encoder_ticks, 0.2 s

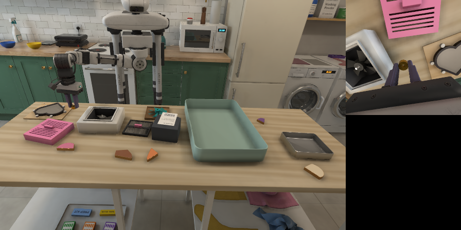R joints 81 99 -80 86 -82 101 -155, 685 -339 90, -1 0 -100, -32 -95 0, 24. Torso joints 553. Base. Camera 1660 -14 567, -85 16 -50, 17 98 3
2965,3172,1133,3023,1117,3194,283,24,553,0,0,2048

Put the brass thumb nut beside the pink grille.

2983,3131,1096,3041,1079,3153,296,0,553,0,0,2048
